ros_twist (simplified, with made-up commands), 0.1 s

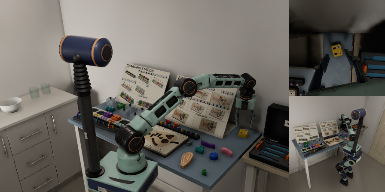R 595 -421 88, 20 1 -98, 3 -100 -1, 62. Base. Camera -974 -613 935, 81 42 -40, 44 -90 -5

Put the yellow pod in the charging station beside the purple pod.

twist: {linear: {x: 0.014, y: -0.007, z: -0.009}, angular: {x: 0.00, y: 0.00, z: 0.00}}
gripper: {position: 0.062}
cmd_vel: {linear: {x: 0.000, y: 0.000}, angular: {z: 0.00}}
